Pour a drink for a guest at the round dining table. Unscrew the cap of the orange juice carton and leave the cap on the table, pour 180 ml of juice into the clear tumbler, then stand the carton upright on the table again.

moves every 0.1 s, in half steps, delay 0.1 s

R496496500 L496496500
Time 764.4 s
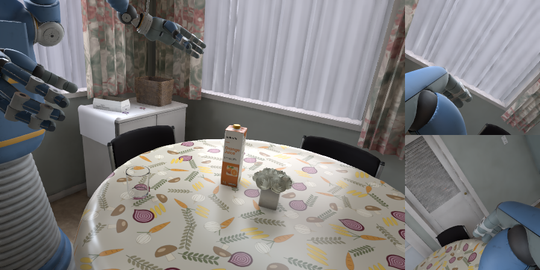C520 R419539412585545526529502404153t526483696i537667699m507668700r478668694e298425397 L490513577583547471469496405154t526517696i537333699m507332700r478331694e362407522

L496496500
Ri501500500m501500500r500484502
Ri503500500m502500500r500434490
Ri504500500m503500500r502406454
R498498498m503500500r504419417
Rr504463426
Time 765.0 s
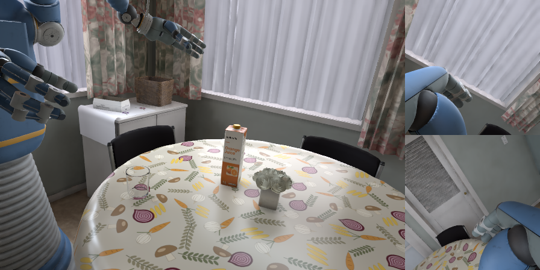C520 R419539412585545527529502404153t526483696i541667699m510668700r480572648e298425397 L490513577583547471469496405154t526517696i537333699m507332700r478331694e362407522

hold
Rr500500488
Rr500500497 Lt500499500i500501500m500501500r500501500
L497500494t500491502i500509501m500509500r500509500
L499506488500500498500t500489502i500513501m500512500r500512500
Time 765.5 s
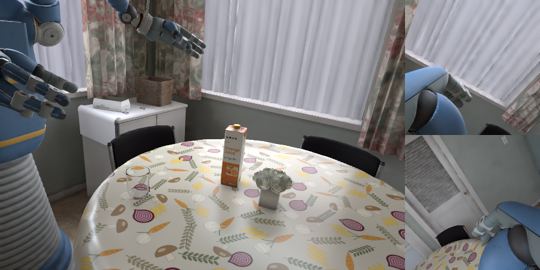C520 R419539412585545526529502404153t526482696i541667699m511668700r482565607e298425397 L490513577583547471469496405153t527515697i537336699m507335700r478334694e362407522

L501520474t500484501i500514501m500512500r500512500
L504534459500500496500t500488500i500510500m500512500r500512500
L506552437499500494500t500497500i500502500m500501500r500506500
L510568421499500492500t500485501i500510501m500506500r500505500e548570423
L510582406499502492500t500496500i500502500m500501500e556564442
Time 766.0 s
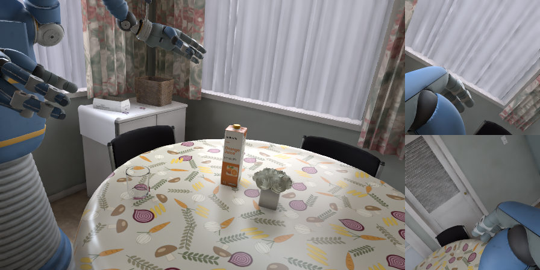C520 R419539411585545526528502404153t526482696i541667699m511668700r482565607e298425397 L492521567585544471469497405123t527498699i537351700m507348700r478350694e367416511

L512588402499502492500t500485500i500508500m500506500e563554471
R496496502 L512588400499502492500t500506499i500497499m500501500e572544493
L514588400497502492500t500507499m500501500e574548496
L514588400497504494500e576554496
L515590398495506494500i500498500e573566484
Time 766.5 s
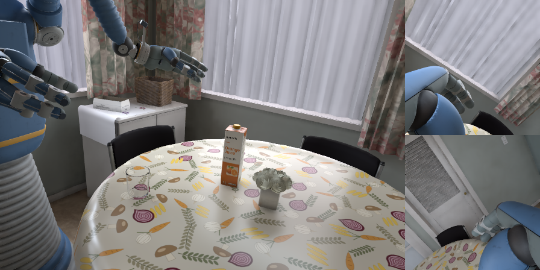C520 R419539412585545526529502404153t526482696i541667699m511668700r482565607e298425397 L495541546588538472470499405118t527497698i537353700m507352700r478351694e380428504

L515590398497506494500e575570490
L514590398497504492500e566582477
L514590398497504492500e552592462
L513590398497506492500e555594468
L514588398497506492500e556594476
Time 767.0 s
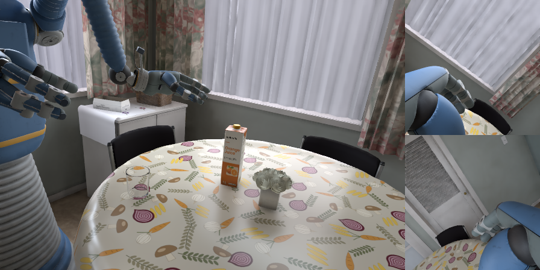C520 R419539412585545526529502404153t526482696i541667699m511668700r482565607e298425397 L499561523590533470469500405120t527498698i537352700m507352700r478351694e392446497

L514588400497504494500
L518588406497504494500
L523586413497504494500
L531582428
L540580442498504498500
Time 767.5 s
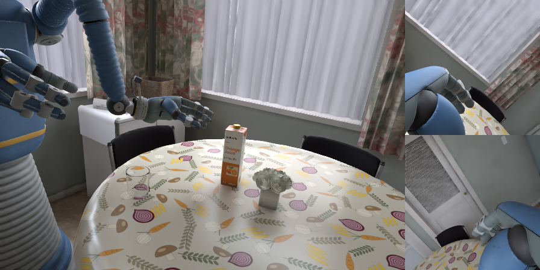C520 R419539411585545526528502404153t526482696i541667699m511668700r482565607e298425398 L504581503591528470468501405120t527498698i537352700m507352700r478351694e399467490

L550574455
L555572468
L554562478
L547552485
L535536488
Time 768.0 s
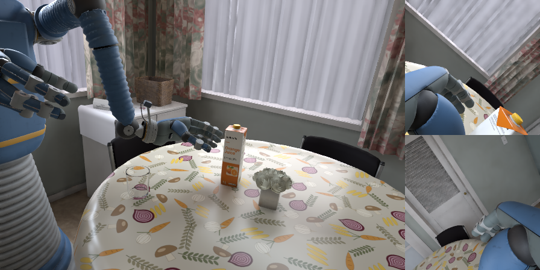C520 R419539412585545526529502404153t526482696i541667699m511668700r482565607e298425398 L515597495591527469468500405120t527498698i537352700m507352700r478351694e406485490

L521522492
L512508497
L504500498
L500496500500502500500
Le497514494
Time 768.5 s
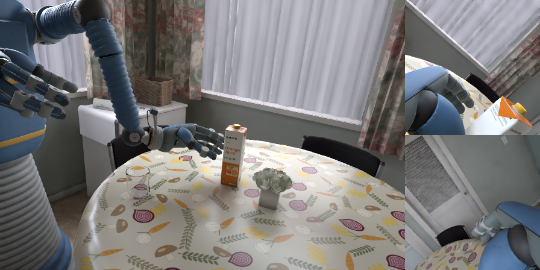C520 R419539412585545526529502404153t526482696i541667699m511668700r482565607e298425397 L519601494591527468467500406120t527498698i537352700m507352700r478351694e408489491

hold
hold
L498494500t500498500i500501500m500501500r500501500
L504496500t500494500i500505500m500505500r500505500
L512498497
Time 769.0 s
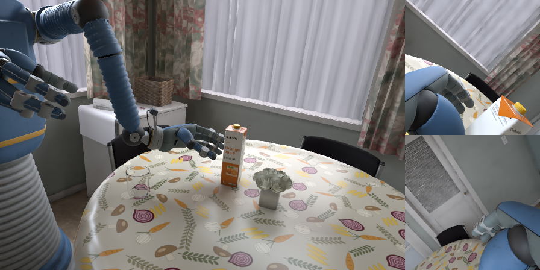C520 R419539412585545527529502404153t526482696i541667699m511668700r482565607e298425397 L519601494591527468466500406116t527496698i537354700m507353700r478353694e407489490

L526502495t500494500i500505500m500505500r500505500
L535508492t500494500i500505500m500505500r500505500
L549510489i500505500m500505500r500505500
L555514486500500502500t499495500i500505500m500505500r500505500
L555510486t499495500i500505500m500505500r500505500
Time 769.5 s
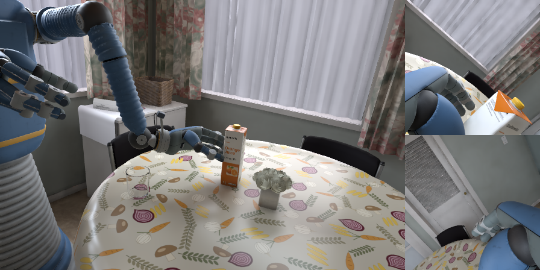C520 R419539412585545526529502404153t526482696i541667699m511668700r482565607e298425397 L528603492591527468467500406100t527488698i537362700m507362700r478361694e410495493

L547510491t500495500i500505500m500505500r500505500
L533506492t500496500i500505500m500505500r500505500
L520502496t500496500i500505500m500505500r500505500
L508498497t500496500i500505500m500505500r500505500
Lt500496500i500505500m500505500r500505500
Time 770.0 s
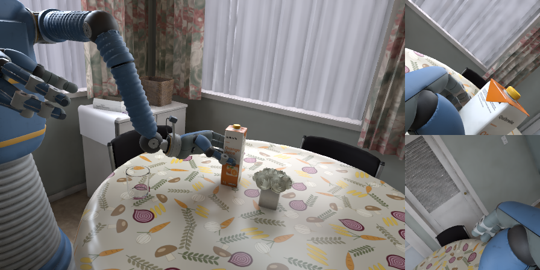C520 R419539412585545526529502404153t526482696i541667699m511668700r482565607e298425397 L536606490591528468467500406086t526481698i537370700m507369700r478368694e413499496

Lt500496500i500505500m500505500r500505500
Lt500496500i500505500m500505500r500505500
Lt500496500i500505500m500505500r500505500
Lt500496500i500505500m500505500r500505500
Lt500496500i500505500m500505500r500505500
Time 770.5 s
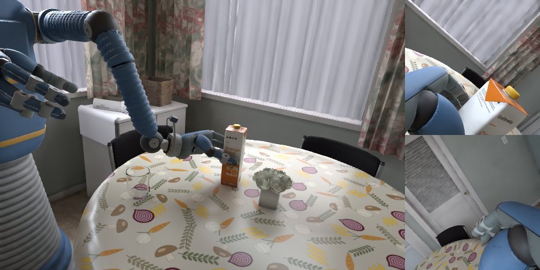C520 R419539412585545526529502404153t526482696i541667699m511668700r482565607e298425397 L536606490591528468467500406072t526475698i537377700m507377700r478376694e413499496

Lt500496500i500505500m500505500r500505500
Lt500501500i500505500m500505500r500505500
Li500505500m500505500r500505500
Li501500500m500501500r500505500
Lt501485499i500506499m500502499r500505500
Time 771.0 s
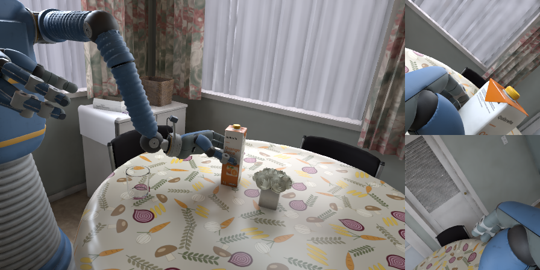C520 R419539412585545526529502404153t526482696i541667699m511668700r482565607e298425397 L536606490591528468467500406067t526476698i537383700m507383700r478384694e413499496

Lt502470495i500512497m500505498r500503500
Lt503460492i499520496m500509497r500505499
Lm500510497r500506499
Lt502462491i500522495m500512497
hold
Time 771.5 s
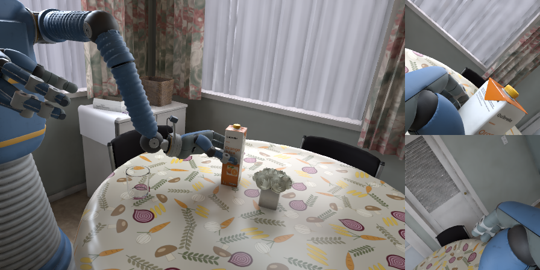C520 R419539412585545526529502404153t526482696i541667699m511668700r482565607e298425397 L536606490591528468467500406061t527470698i537384699m507384699r478384694e413499496

Lr500506498
hold
L496494500
L494492501
hold
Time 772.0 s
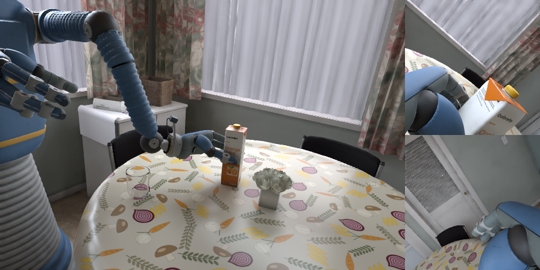C520 R419539412585545526529502404153t526482696i541667699m511668700r482565607e298425397 L536606490591528468467500406060t527470698i537384699m507384699r478385693e413499496

hold
hold
L496484500
L496474500
L496458500
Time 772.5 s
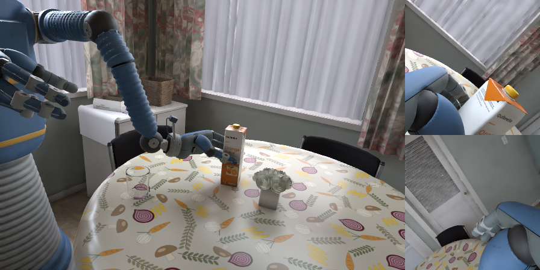C520 R419539412585545526529502404153t526482696i541667699m511668700r482565607e298425397 L535605490590528468467500406060t527470698i537384699m507384699r478385693e413498495

L498446500
L496446500
L496456500
L496472500
hold
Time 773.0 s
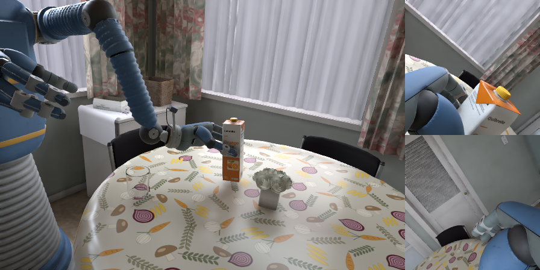C520 R419539412585545527529502404153t526482696i541667699m511668700r482565607e298425397 L535597490590528468467500406060t525470698i537384699m507384699r478385693e412490496

hold
hold
hold
hold
hold
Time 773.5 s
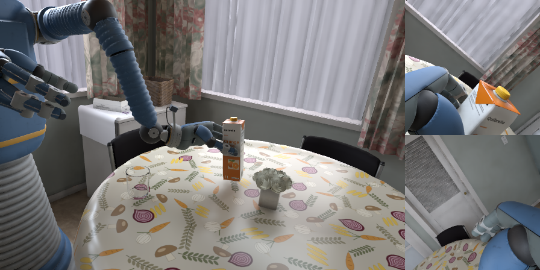C520 R419539412585545526529502404153t526482696i541667699m511668700r482565607e298425397 L535597490591528468467500406060t525470698i537384699m507384699r478385693e412490496

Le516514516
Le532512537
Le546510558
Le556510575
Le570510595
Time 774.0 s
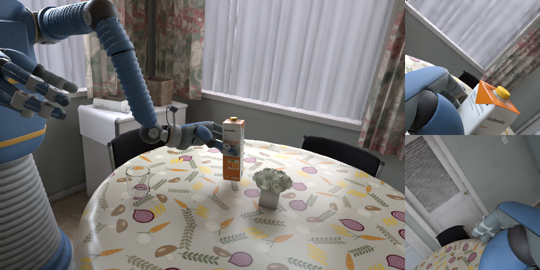C520 R419539412585545526529502404153t526482696i541667699m511668700r482565607e298425397 L535597490591528468467500406060t525470698i537384699m507384699r478385693e413490496

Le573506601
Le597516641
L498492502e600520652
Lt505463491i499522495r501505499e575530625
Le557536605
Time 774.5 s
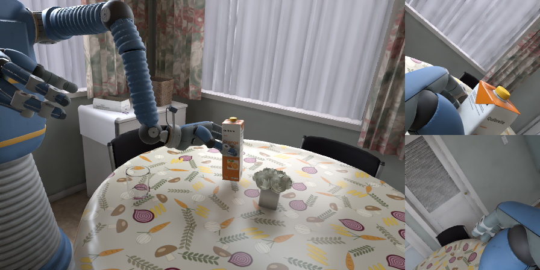C520 R419539412585545526529502404153t526482696i541667699m511668700r482565607e298425397 L535597491591529471469501405060t525470698i537384699m507384699r478385693e426490516

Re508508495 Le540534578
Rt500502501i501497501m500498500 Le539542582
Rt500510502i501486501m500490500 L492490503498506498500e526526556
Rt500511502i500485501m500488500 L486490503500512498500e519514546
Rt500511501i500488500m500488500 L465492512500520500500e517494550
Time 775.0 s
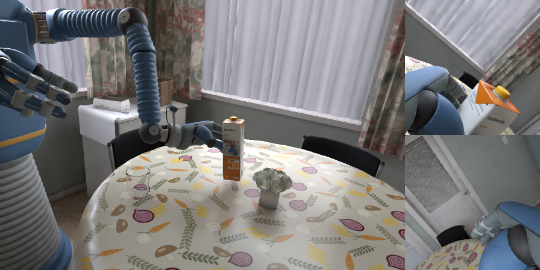C520 R419539412585545527529502404139t527491698i542654700m511659700r482565607e298425397 L534597491590528468467501406060t525470698i537384699m507384699r478385693e432493529

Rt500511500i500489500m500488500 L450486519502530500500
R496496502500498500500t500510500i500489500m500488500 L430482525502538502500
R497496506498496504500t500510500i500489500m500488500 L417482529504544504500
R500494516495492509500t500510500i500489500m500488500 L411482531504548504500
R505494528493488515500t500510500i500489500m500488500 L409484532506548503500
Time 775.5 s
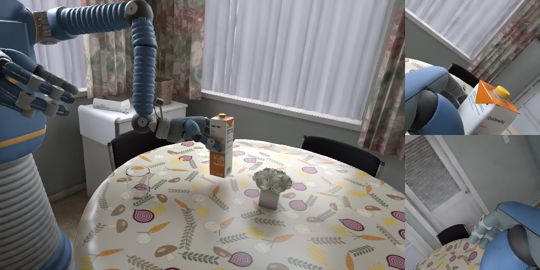C520 R419539412584546528530502405110t527505698i542639700m511643700r482565607e297425397 L522595494580530448444502417060t526470698i537384699m507384699r478385693e434485539

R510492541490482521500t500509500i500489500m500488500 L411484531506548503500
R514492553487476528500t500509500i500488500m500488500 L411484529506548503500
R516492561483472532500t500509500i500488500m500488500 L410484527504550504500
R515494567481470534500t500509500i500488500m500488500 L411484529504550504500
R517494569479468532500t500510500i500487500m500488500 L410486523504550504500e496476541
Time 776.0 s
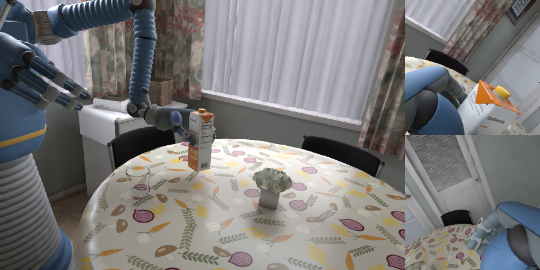C520 R422540425566565537548502412073t527521698i542619700m511622700r482565607e295415412 L500593499551535422416503447060t526470698i537384699m507385699r478386693e434472555

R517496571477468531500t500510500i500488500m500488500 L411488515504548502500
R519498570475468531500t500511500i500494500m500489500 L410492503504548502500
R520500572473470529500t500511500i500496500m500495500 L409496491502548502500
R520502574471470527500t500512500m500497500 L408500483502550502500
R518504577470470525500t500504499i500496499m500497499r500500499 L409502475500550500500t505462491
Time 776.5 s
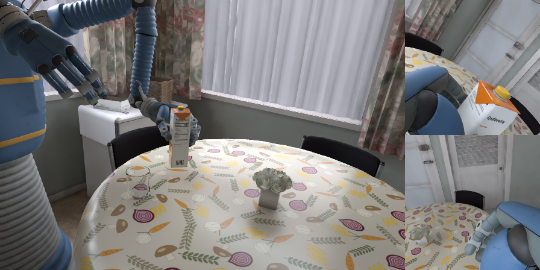C520 R426542441539584538568502426044t527537699i542607700m511608700r482565607e299409442 L479593500519538409402502481060t526470698i537384699m507385699r478386693e434468560

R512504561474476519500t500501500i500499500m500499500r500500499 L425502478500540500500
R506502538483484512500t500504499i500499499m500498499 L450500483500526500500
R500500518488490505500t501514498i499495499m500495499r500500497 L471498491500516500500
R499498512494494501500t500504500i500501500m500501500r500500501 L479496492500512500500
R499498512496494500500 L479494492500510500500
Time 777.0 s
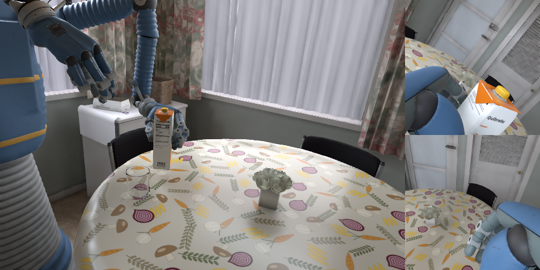C520 R427543449524592530577500436029t528548697i541603699m511604698r482565604e302410462 L467594496499538407400503502060t526470698i537384699m507385699r478386693e434470560

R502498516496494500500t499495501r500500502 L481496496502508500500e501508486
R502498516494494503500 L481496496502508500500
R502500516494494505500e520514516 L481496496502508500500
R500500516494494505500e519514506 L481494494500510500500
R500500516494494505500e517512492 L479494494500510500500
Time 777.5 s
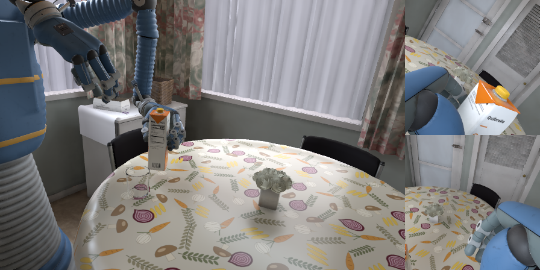C520 R428544453521594528579500439038t527543698i542606700m511607699r482565607e303411465 L463594495493538408400503508060t526470698i537384699m507385699r478386693e434470558

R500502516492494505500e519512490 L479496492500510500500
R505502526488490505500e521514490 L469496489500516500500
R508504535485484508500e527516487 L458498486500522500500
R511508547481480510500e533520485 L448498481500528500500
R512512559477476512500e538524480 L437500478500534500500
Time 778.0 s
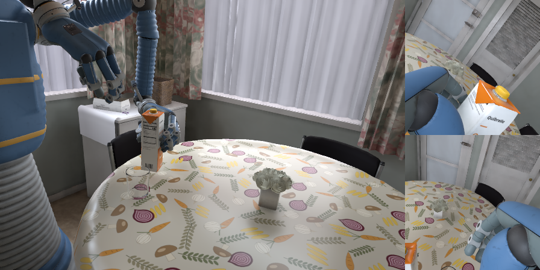C520 R429546458514597521584500446038t527543698i542606700m511607699r482565607e305413465 L455595493481538409402503522060t526470698i537384699m507385699r478386693e434471556

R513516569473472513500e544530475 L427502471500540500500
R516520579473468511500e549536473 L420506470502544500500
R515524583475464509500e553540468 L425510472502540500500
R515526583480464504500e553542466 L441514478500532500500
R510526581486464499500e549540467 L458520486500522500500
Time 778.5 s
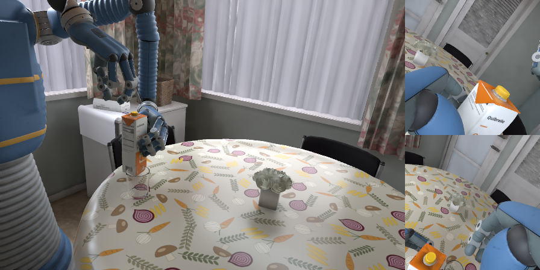C520 R433551473501600502595499467038t527543698i542606700m511607699r482565607e313418461 L439598487456538419413503549060t526470698i537384699m507385699r478386693e434474548

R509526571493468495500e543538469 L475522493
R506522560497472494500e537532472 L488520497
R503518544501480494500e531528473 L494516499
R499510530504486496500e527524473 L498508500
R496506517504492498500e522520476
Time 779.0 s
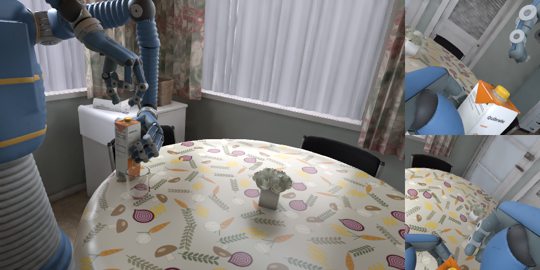C520 R435556486504600498599496486038t527543698i542606700m511607699r482565607e318423457 L436603486451538421415503553060t526470698i537384699m507385699r478386693e435480546

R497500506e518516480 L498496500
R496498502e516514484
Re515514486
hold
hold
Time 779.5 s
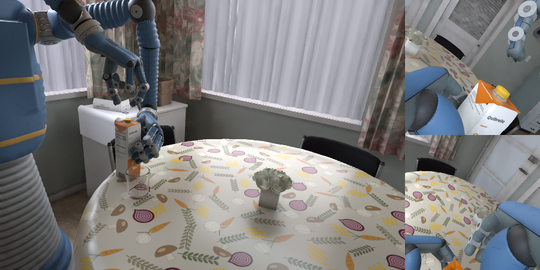C520 R435557487504600499599496488038t527543698i542606700m511607699r482565607e318423456 L436603486452538421415503553060t526470698i537384699m507385699r478386693e435480546

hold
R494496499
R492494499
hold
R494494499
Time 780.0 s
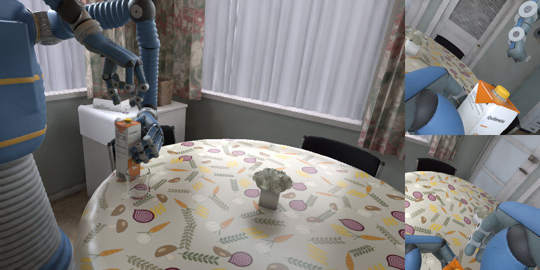C520 R435556487504600499599496488038t527543698i542606700m511607699r482565607e318423456 L436603486452538421415503553060t526470698i537384699m507385699r478386693e435480546

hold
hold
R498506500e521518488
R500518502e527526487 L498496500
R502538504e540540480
